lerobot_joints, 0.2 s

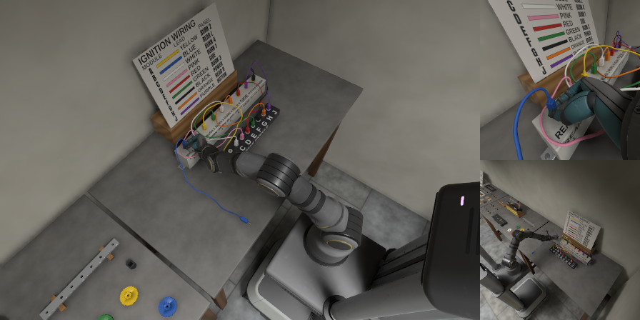R joints -19 44 -20 98 38 -20 56, 672 -14 951, 74 34 -58, 39 -92 -4, 2, tips 14 28 104, 14 47 106, 6 38 53. Torso joints 578. Base. Camera 136 379 1873, 31 -43 -85, -81 -59 1
{"j1.pos": -18.8, "j2.pos": 44.3, "j3.pos": -20.4, "j4.pos": 98.0, "j5.pos": 38.0, "j6.pos": -20.1, "j7.pos": 56.4, "grip.pos": 3, "thumb_x.pos": 13.9, "thumb_y.pos": 27.7, "thumb_z.pos": 104.2, "index_x.pos": 13.8, "index_y.pos": 47.1, "index_z.pos": 105.6, "middle_x.pos": 5.7, "middle_y.pos": 38.0, "middle_z.pos": 52.7, "t1.pos": 578.2, "forward.pos": 0.0, "left.pos": 0.0, "turn_left.pos": 0.0}

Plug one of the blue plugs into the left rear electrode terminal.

{"j1.pos": -19.1, "j2.pos": 43.9, "j3.pos": -20.8, "j4.pos": 98.0, "j5.pos": 38.5, "j6.pos": -19.5, "j7.pos": 55.9, "grip.pos": 1, "thumb_x.pos": 12.9, "thumb_y.pos": 26.6, "thumb_z.pos": 103.7, "index_x.pos": 13.2, "index_y.pos": 51.6, "index_z.pos": 105.1, "middle_x.pos": 5.7, "middle_y.pos": 37.1, "middle_z.pos": 58.8, "t1.pos": 578.0, "forward.pos": 0.0, "left.pos": -0.1, "turn_left.pos": 0.0}
